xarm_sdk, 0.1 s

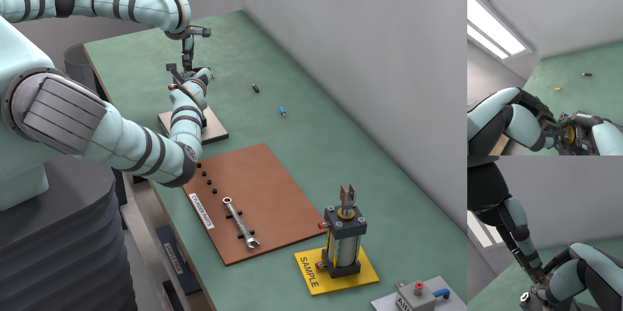R 525 174 184, 8 95 -31, 100 -8 0, 6, tips 13 26 104, 13 53 105, 5 38 53. L 530 177 223, 0 -1 -100, -66 -75 1, 20, tips 13 -21 105, 18 -54 105, 3 -53 105. Base. Camera -271 -1055 1066, 47 62 -62, 78 -62 -3
right.set_servo_cartesian([525.1, 174.1, 184.3, 179.8, -71.9, 85.4])
right.set_gripper_position(67)
right.move_thumb(12.9, 26.4, 104.1)
right.move_index(12.9, 52.7, 104.7)
right.move_middle(5.2, 38.0, 52.7)
left.set_servo_cartesian([529.6, 176.6, 222.6, 179.6, -0.7, -41.1])
left.set_gripper_position(209)
left.move_thumb(12.7, -20.7, 104.6)
left.move_index(17.9, -53.6, 105.3)
left.move_middle(3.2, -52.7, 105.4)
base.move(0.0, 0.0, 0.0)

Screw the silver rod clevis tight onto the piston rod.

right.set_servo_cartesian([524.9, 174.0, 184.5, 179.8, -71.9, 85.4])
right.set_gripper_position(0)
right.move_thumb(14.5, 43.3, 98.1)
right.move_index(16.0, 35.6, 98.8)
right.move_middle(5.1, 38.0, 52.7)
left.set_servo_cartesian([529.7, 176.0, 222.7, 179.6, -0.7, -44.3])
left.set_gripper_position(44)
left.move_thumb(14.6, -37.7, 99.8)
left.move_index(17.6, -42.8, 101.5)
left.move_middle(3.3, -47.3, 103.2)
base.move(0.0, -0.2, 0.0)
